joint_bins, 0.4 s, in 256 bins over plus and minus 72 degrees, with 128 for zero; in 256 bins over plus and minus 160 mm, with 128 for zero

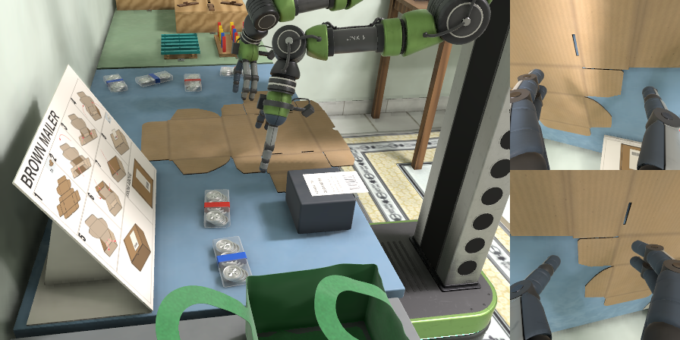R joints -10 10 72 -29 -72 -80, 568 -158 851, 16 25 -96, -21 96 21, 95, tips 0 -57 146, 12 56 146, -12 56 146. L joints -10 8 76 -30 -76 -76, 552 163 856, 18 -23 -96, 13 97 -21, 126, tips 0 75 145, 12 -74 147, -12 -74 147. Torso joints 784. Base. Camera 722 1138 1416, -13 -83 -54, -99 14 2

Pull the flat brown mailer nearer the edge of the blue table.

128 129 121 127 133 131 192 128 128 128 128 128 128 128 128 128 129 130 121 128 133 129 255 128 128 128 128 128 128 128 128 128 128 128 128 128
